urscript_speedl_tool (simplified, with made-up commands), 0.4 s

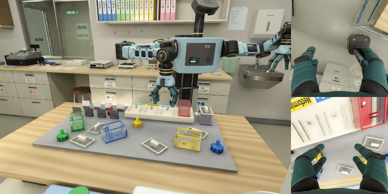R 96 296 761, 1 100 0, 89 -1 -45, 72, tips 19 -44 131, 19 44 131, -19 44 131, -19 -43 131. L 797 172 985, 0 100 0, -99 0 -15, 112, tips 19 66 131, 19 -66 131, -19 -66 131, -19 66 131. Base. Camera 1281, 0 34 94, 100 0 0

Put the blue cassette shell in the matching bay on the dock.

right: speedl(in_tool([-0.256, -0.163, 0.022, 0.00, -0.01, 0.64]), a=5)
right: rq_move(90)
right: set_thumb([0.000, 0.000, 0.000])
right: set_index([0.000, 0.000, 0.000])
right: set_middle([0.000, 0.000, 0.000])
right: set_ring([0.000, 0.000, 0.000])
left: speedl(in_tool([0.000, 0.001, 0.000, 0.00, 0.00, 0.00]), a=5)
left: rq_move(0)
left: set_thumb([0.000, 0.000, 0.000])
left: set_index([0.000, 0.000, 0.000])
left: set_middle([0.000, 0.000, 0.000])
left: set_ring([0.000, 0.000, 0.000])
set_base([0.000, 0.000, 0.000])
